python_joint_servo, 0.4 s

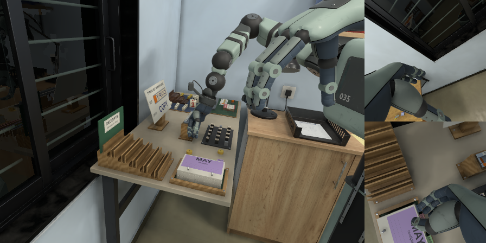R joints 121 52 36 114 41 5 57, 482 -248 948, 26 68 -68, 17 -73 -67, 18, tips 13 24 104, 18 55 105, 3 54 105, -11 55 102. L joints 154 44 55 108 70 -14 -30, 493 241 1244, 0 0 -100, -100 0 0, 81, tips 13 10 103, 18 -89 104, 3 -89 105, -11 -90 102. Torso joints 805. Base. Camera 661 472 1315, -17 -90 -40, -98 15 8
right.servo_j([2.115, 0.915, 0.624, 1.995, 0.719, 0.095, 0.997])
right.gripper.move(0.018)
right.move_thumb(0.013, 0.024, 0.104)
right.move_index(0.018, 0.055, 0.105)
right.move_middle(0.003, 0.054, 0.105)
right.move_ring(-0.011, 0.055, 0.102)
left.servo_j([2.694, 0.776, 0.965, 1.883, 1.224, -0.240, -0.524])
left.gripper.move(0.081)
left.move_thumb(0.013, 0.010, 0.103)
left.move_index(0.018, -0.089, 0.104)
left.move_middle(0.003, -0.089, 0.105)
left.move_ring(-0.011, -0.090, 0.102)
torso.move(0.805)
base.move(0.000, 0.000, 0.000)

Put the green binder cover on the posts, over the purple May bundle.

right.servo_j([2.160, 0.721, 0.615, 1.807, 0.780, 0.030, 0.801])
right.move_thumb(0.013, 0.024, 0.105)
right.move_ring(-0.010, 0.056, 0.102)
left.servo_j([2.696, 0.777, 0.966, 1.885, 1.225, -0.240, -0.524])
